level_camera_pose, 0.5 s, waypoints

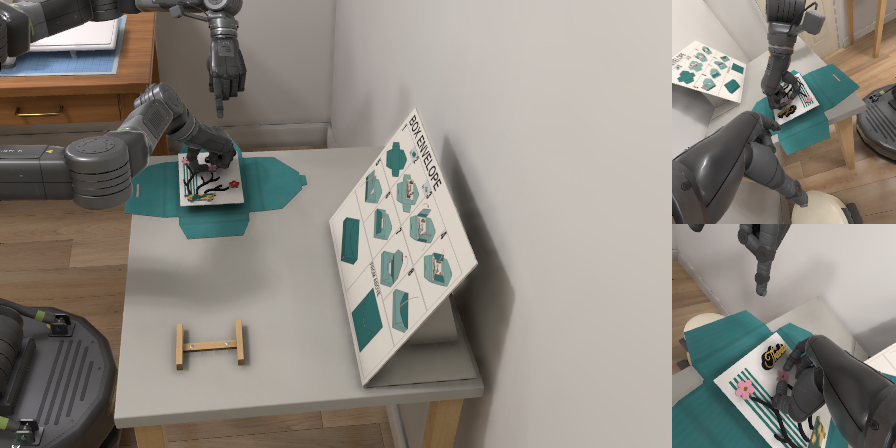R -218 1020 1375, 0 100 0, 89 0 46, 8, tips 17 30 107, 18 62 108, 6 45 63, -10 42 56, -22 41 51. L -227 955 1550, -12 99 -7, -27 3 96, 73, tips 15 13 123, 15 -105 124, 6 -44 76, -10 -41 69, -22 -39 68. Base. Camera 1042, 3 64 76, 100 -4 0
R446755594500600500589500546008t500500500i500500500m500500500r500500500l500500500 L443739638488599493473503596073t500500500i500500500m500500500r500500500l500500500 B500500500

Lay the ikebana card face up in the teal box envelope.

R446758594500600500589500545000t500505497i501492497m500499501r500499500 L443739636488599493472503596051t500484502i500515500m500501499r500500497l501500492
